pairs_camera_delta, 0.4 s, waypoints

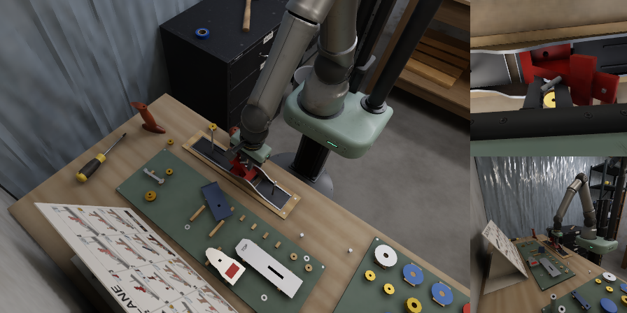R 35 29 942, -8 56 82, -77 -56 30, 13. Base. Camera 1639, 3 -57 -82

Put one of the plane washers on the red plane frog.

position x=+0 y=+0 z=+0 rotation rx=+0.0 ry=-0.4 rz=+0.4 grip=+15 | base forward=+0 left=+1 turn_left=+0.0
